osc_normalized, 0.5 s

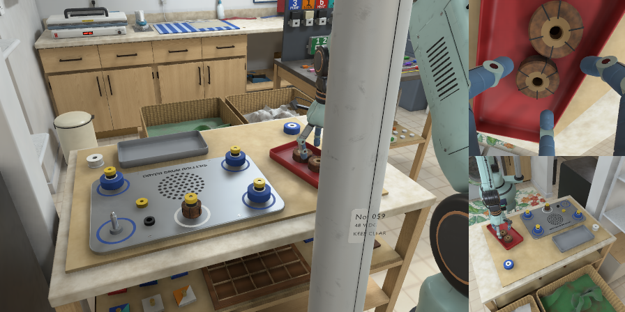R 508 54 61, 2 1 -100, 37 -93 0, 80, tips 0 -47 147, 41 24 147, -42 24 147. Base. Camera -303 317 524, 86 -3 -50, -4 -100 0

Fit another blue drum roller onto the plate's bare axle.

[0.700, 0.095, 0.146, -0.016, -0.223, 0.172, -0.13, 0.000, 0.000, 0.000, 0.000, 0.000, 0.000, 0.000, 0.000, 0.000, 0.000, 0.000, 0.000]
